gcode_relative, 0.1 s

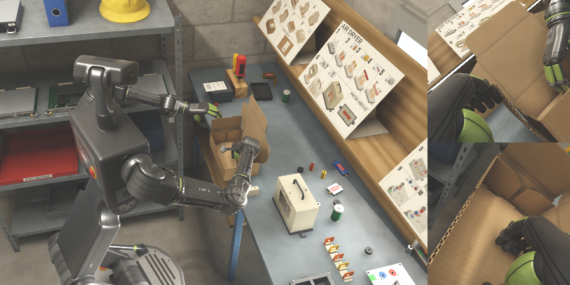R 556 -29 867, 1 0 -100, 40 91 0, 56, tips 15 13 124, 21 86 125, 5 83 125, -12 85 122, -28 87 109. L 560 170 953, 55 -41 -73, -51 53 -68, 60, tips 15 -9 124, 20 -84 125, 4 -84 125, -13 -85 122, -27 -87 109. Base. Camera -280 -985 2121, 44 60 -67, 83 -56 4

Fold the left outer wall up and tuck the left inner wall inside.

T1 G91 G1 X0.0 Y0.0 Z0.0 A0.0 B0.0 C0.0 S58.5
T2 G91 G1 X1.2 Y-7.4 Z1.3 A2.8 B0.4 C-2.9 S60.2
